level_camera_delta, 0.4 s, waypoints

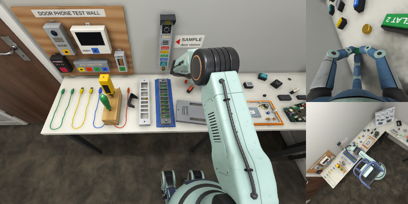R 340 660 558, 83 55 13, -54 84 -7, 13, tips 0 -14 147, 12 7 147, -12 8 147. Base. Camera 682, 0 85 52, 100 0 0

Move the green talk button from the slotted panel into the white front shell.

R500504500500500500487t500504498i495498498m506497497
